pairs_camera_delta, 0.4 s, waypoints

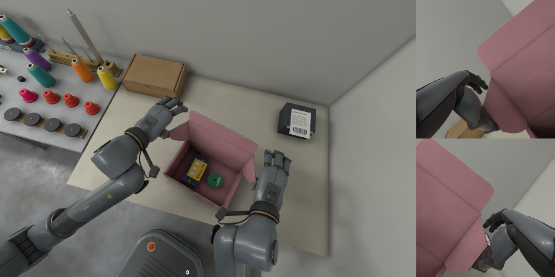R 161 86 537, 19 -16 97, 39 -89 -23, 71, tips 18 3 123, 28 90 125, 6 91 125, -17 91 121. L -102 -56 584, 27 -10 96, -47 85 22, 72, tips 17 -2 124, 28 -91 125, 6 -91 125, -17 -91 121. Base. Camera 695, 5 -38 -92

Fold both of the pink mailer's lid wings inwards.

R: position x=-27 y=-1 z=-4 rotation rx=+0.3 ry=-4.9 rz=+7.3 grip=+1 thumb thumb_x=+2 thumb_y=+0 thumb_z=+1 index index_x=+0 index_y=+0 index_z=+0 middle middle_x=+0 middle_y=+0 middle_z=+0 ring ring_x=+0 ring_y=+0 ring_z=+0 | L: position x=+14 y=+23 z=-11 rotation rx=-5.4 ry=+1.7 rz=-5.8 grip=-1 thumb thumb_x=+3 thumb_y=-2 thumb_z=+0 index index_x=+0 index_y=+0 index_z=+0 middle middle_x=+0 middle_y=+0 middle_z=+0 ring ring_x=+0 ring_y=+0 ring_z=+0 | base forward=+0 left=+0 turn_left=+0.0
